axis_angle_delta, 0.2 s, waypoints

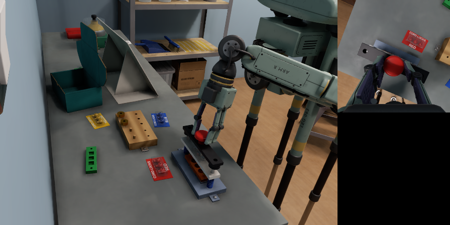R 558 186 149, 25 12 -96, 42 -91 0, 44. Base. Camera 920 764 611, -34 -79 -51, -93 35 7

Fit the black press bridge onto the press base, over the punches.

position: 0.0 0.0 -0.4; gripper: 3.5
base: 0.0 0.0 0.0
